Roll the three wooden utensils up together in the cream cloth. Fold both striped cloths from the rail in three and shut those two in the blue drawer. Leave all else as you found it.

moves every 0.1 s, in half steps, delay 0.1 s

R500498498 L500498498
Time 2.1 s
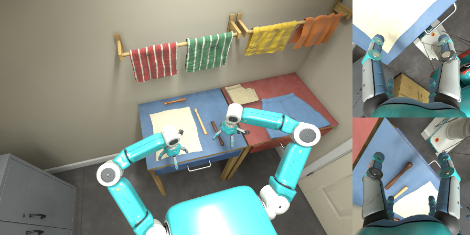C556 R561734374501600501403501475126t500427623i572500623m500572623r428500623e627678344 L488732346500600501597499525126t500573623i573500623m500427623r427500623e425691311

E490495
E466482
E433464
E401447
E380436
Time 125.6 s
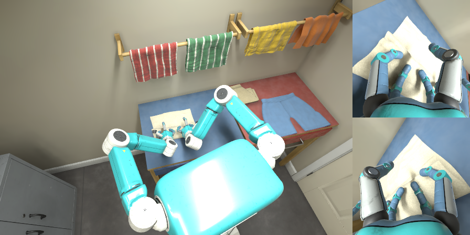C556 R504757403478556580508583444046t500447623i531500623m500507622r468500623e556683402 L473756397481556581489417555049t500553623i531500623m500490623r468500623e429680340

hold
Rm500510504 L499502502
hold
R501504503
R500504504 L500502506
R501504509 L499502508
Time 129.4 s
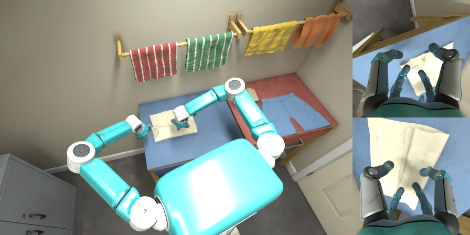C556 R496748401494596527467524409051t500447623i531500623m500512623r468500623e566677406 L443746387509596527431487571051t500553623i531500623m500488623r468500623e403666317

R487502490484514498500 L473506487487490473500
R488504493484514498500 L475508488487490473500
R488506493483514500500 L474510489488490471500
R486506492483516500500 L474512489488490471500
R488506493485514500500 L478510491488490476500
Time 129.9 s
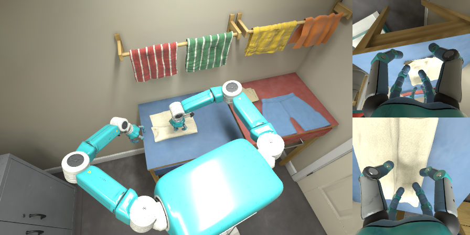C556 R493750398499599512455510411051t500447623i531500623m500512623r468500623e563681405 L436748384532593518425514565051t500553623i531500623m500488623r468500623e398674310

R488506493487512501500 L481510492489492478500
R491504494489510500500 L487508495492494482500
R493504495492506499500 L491506496494496487500
R497500497 L495502496
hold
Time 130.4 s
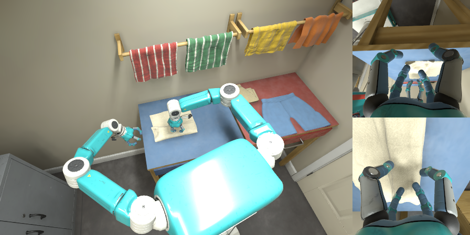C556 R490752397500600500446500416051t500447623i531500623m500512623r468500623e561685404 L432751383548587512425533557051t500553623i531500623m500488623r468500623e396681308

hold
hold
R501498498500502500500
Rt500497501i506500502m500508503r494500502
Rt500490502i519500504m500528506r481500504
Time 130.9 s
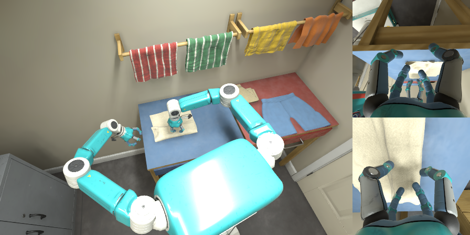C556 R490753397500600500445500417051t500447623i532500623m500512623r468500623e561685404 L432751383548587512425534557051t500553623i531500623m500488623r468500623e396682308

Rt500485501i533500502m500548503r468500502
Rt500487500i534500498m500551497r466500498
Rt500490499i524500496m500537494r476500496
Rt500494499
Rt500496499
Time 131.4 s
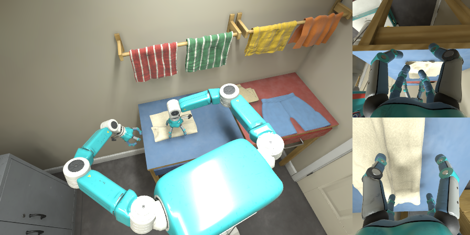C556 R490753397500600500445500417125t500429624i569500624m500567625r431500624e561685404 L432751383548587512425534557051t500553623i531500623m500488623r468500623e396682308

Rt500499499
R500498500
R498500504i501500500
R498504506m500501500
R495508511
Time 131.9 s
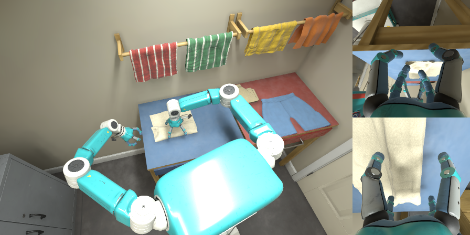C556 R490753397500600500445500416126t500427623i573500623m500572623r428500623e560685404 L432751383548587512425534557051t500553623i531500623m500488623r468500623e396682308

R495512513
R495514511
R496516509
R498516506
R499516502
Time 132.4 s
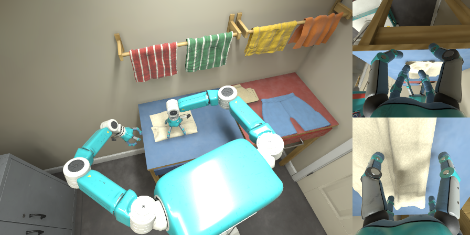C556 R488757401500600500445500417126t500427623i573500623m500573623r428500623e559687403 L432751383548587512425534557051t500553623i531500623m500488623r468500623e396682308

R500516500
R501514498
R501512498
R503512499
R503508499
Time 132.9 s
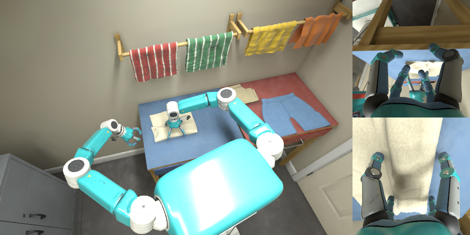C556 R488762401500600500445500417126t500427623i573500623m500573623r428500623e558690403 L432751383548587512425534557051t500553623i531500623m500488623r468500623e396682308

R501504498
hold
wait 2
R500498500t500506500i495500500m500495500r505500500
R499498502
R501498503t500505501i496500500
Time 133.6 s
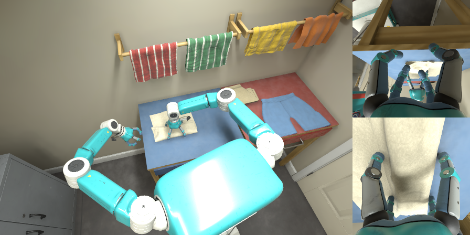C556 R488763401500600500445500416126t500429623i572500623m500572624r429500623e558691403 L432751383548587512425534557051t500553623i531500623m500488623r468500623e396682308

R500498504t500504500i496500499m500496499r504500499
Ri496500500m500496500r504500500
R499496502i496500500m500496500r505500500
R499496502t500502500i495500500m500495500r505500500
R498498504t500503500r505500500
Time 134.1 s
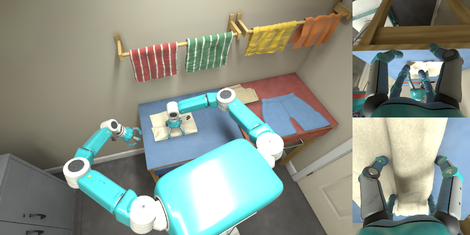C556 R488764402500600500445500417115t500436623i564500623m500565623r437500623e558691402 L432751383548587512425534557051t500553623i531500623m500488623r468500623e396682308

R501498503t500503500i495500500m500495500r505500500
R501498503t500503500i495500500m500495500r505500500
R500498504t500503500i495500500m500495500r505500500
Rt500503500i495500500m500495500r505500500
Rt500503500i495500500m500495500r505500500
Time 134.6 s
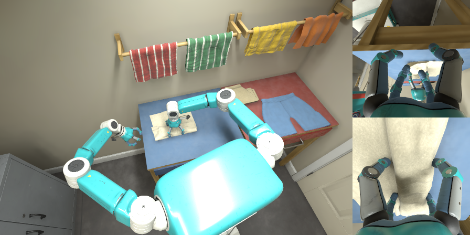C556 R488764403500600500445500416104t500441623i558500623m500558623r444500623e558691402 L432751383548587512425534557051t500553623i531500623m500488623r468500623e396682308

Rt500503500i495500500m500495500r505500500
Rt500504500i495500500m500495500r505500500
R500496500t500504500i495500500m500495500r505500500
Rt500504500i495500500m500494500
Rt500504500i494500500r505500500
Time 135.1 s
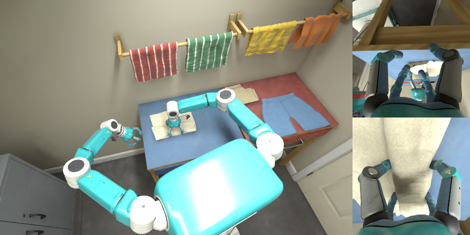C556 R488764403500600500445500417095t500445623i553500623m500554623r448500623e558691402 L432751383548587512425534557051t500553623i531500623m500488623r468500623e396682308

Rt500505500
Rm500494500
Rt500505500r501500500
Rt500505500m500499500
Ri499500500
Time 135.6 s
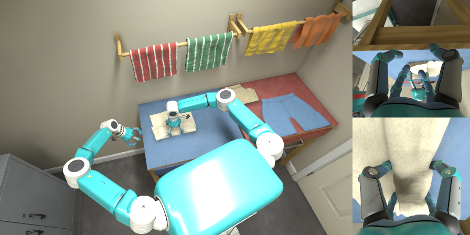C556 R488764404500600500445500416093t500447623i552500623m500553623r448500623e558691402 L432751383548587512425534557051t500553623i531500623m500488623r468500623e396682308

Rt500504500i495500500m500494500r506500500
Rt500507500i489500500m500488500r512500500
Rt500511500i483500500m500482500r517500500
Rt500512500
Ri483500499r516500499
Rm500484499r516500499 L500498500
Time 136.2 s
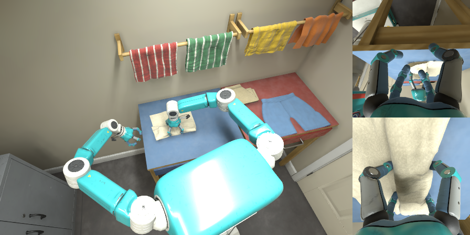C556 R488763404500600500445500416089t500448623i551500623m500551623r449500623e558691402 L432751382548587512425534557051t500553623i531500623m500488623r468500623e396682308

Rt500507500i489500500m500490500r511500500
Ri490500500
hold
Rt500508500i489500500m500489500r512500500
Rt500509499i487500499m500487499r513500499
R503500499498500499500t500510499i485500499m500486499r515500499
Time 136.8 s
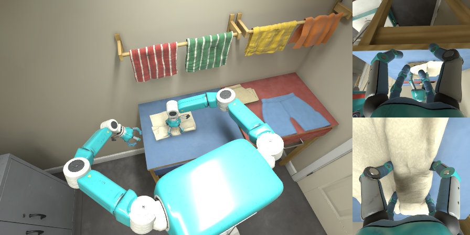C556 R488763404500600500445500416088t500449623i550500623m500550623r449500623e558691402 L432751383548587512425534557051t500553623i531500623m500488623r468500623e396682308

R503498497496500500500t500510500i486500499
R502494496492500499500i486500499
R502490496488500497500t500510500i486500499
R502490496484500496500t500507500i490500500m500489500r510500500
R502490494484500498500t500507499i490500499m500490499r510500499
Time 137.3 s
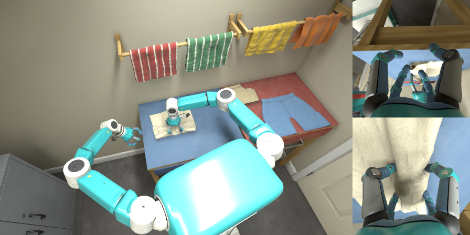C556 R488761403501600493445495417073t500456623i542500622m500543623r458500623e558691402 L432752383548587512425534557051t500553623i531500623m500488623r468500623e396682308

R503486493484500498500t500508499i490500499m500490499r510500499
R503484493482500497500t500509498i489500498m500489498r511500498
R501484492482500497500t500510499i489500498m500489498r511500498
R502486490484498498500t500509499i489500498m500489498r511500498
R503488488484498498500t500508499i491500498m500491498r509500498
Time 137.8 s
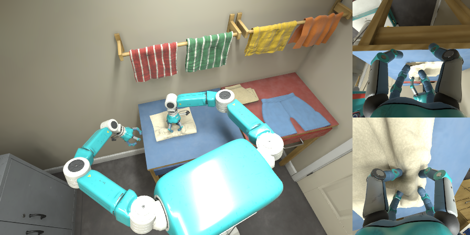C556 R488758401504597477445483419045t500469621i527500621m500528621r472500621e556692401 L431751383548587512425534557051t500553623i531500623m500488623r468500623e396682308

R503488488483500495500t500507499i492500499m500492499r508500499
R503488488484500496500t500506499i493500499m500493499r507500499
R503490488486500497500t500505499m500494499r506500499
R505494489488500497500t500505499i495500499m500495499r506500499
R503494493492500499500i496500499m500496499
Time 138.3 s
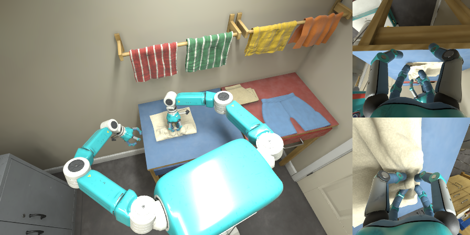C556 R489756398508593463444473421025t500479620i516500619m500517619r483500619e554693400 L431751383548587512425534557051t500553623i531500623m500488623r468500623e396682308

R502496494496500500500t500504500i496500500m500496500r504500500
Ri497500500
Rt500503500i497500500m500497500r503500499
Rt500503500i496500499m500496499r504500499
Rt500503500i496500499r504500499
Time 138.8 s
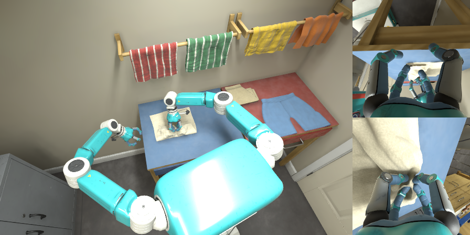C556 R489756397508591460444471422015t500484620i511500619m500512619r488500619e554694400 L431751383548587512425534557051t500553623i531500623m500488623r468500623e396682308

Rm500496499
Rt500503499i497500499m500496499r504500499
Rm500496499r504500499
Rt500503500i498500500
Ri498500500m500497499r504500499
Rt500502500m500496499
Rt500502499i497500499m500495498r505500498
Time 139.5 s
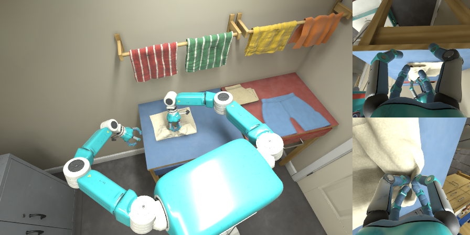C556 R489756398508591460444471422007t500489620i507500618m500509619r491500619e554694400 L431751383548587512425534557051t500553623i531500623m500488623r468500623e396682308

R501496498t500503499i496500499r506500498
R502496496503500499500
R502496494506500500500m500494498
R501498492512500503500t500503499r506500497
R503496488516500504500i496500498m500493497r507500497
R503496486518500503500t500504499
R506498485520500504500i495500498
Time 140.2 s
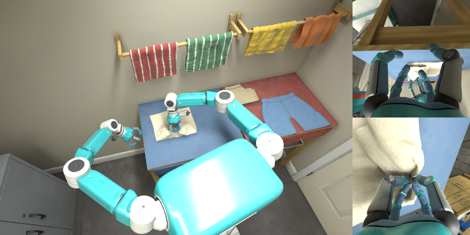C556 R489755396507594467445476420007t500489620i507500619m500509620r491500620e556693401 L432751383548587512425534557051t500553623i531500623m500488623r468500623e396682308

R506498485520500504500
R505498487520502504500t500504498m500492496r508500496
R503500486520500504500t500505498i494500497
R503502486520500504500
R503504488520500504500
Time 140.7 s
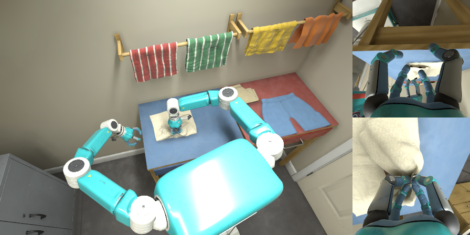C556 R490756393503599485445489417006t500489621i506500619m500509620r491500621e560689404 L431751383548587512425534557051t500553623i531500623m500488623r468500623e396682308

R505508489518500503500r509500496
R504506491512500503500
R503504493508500501500m500491496
Ri493500497
R501498498502500501500
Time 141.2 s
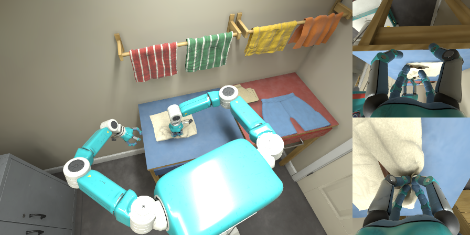C556 R491758391500600499445499416006t500490621i506500620m500509621r491500621e560687404 L432751383548587512425534557051t500553623i531500623m500488623r468500623e396682308

Rt500506497
Rr510500495
hold
Rt500505497r509500495
Rt500495501i505500501m500502500r498500500
Rt500476503i526500504m500524503r476500503
Rt500466502i541500503m500538502r462500502
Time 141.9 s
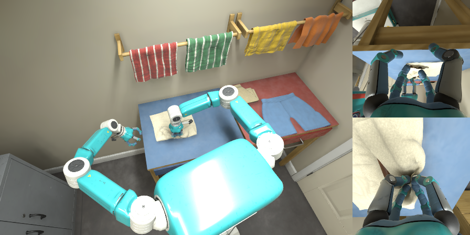C556 R491758391500600499445499416010t500487622i508500620m500510621r490500621e560687404 L432751383548587512425534557051t500553623i531500623m500488623r468500623e396682308

Rt500469501i537500502m500536501r464500501
Rt500481499
Ri511500499
hold
hold
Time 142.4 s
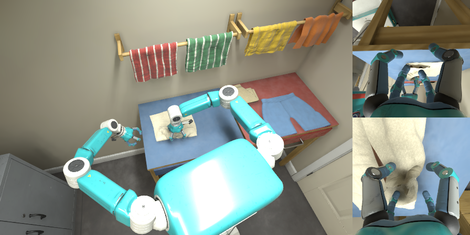C556 R491758391500600499445499416084t500451623i548500623m500549623r451500623e560687404 L431751383548587512425534557051t500553623i531500623m500488623r468500623e396682308

hold
R502496496
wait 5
R501496498
hold
hold
hold
R502496496
hold
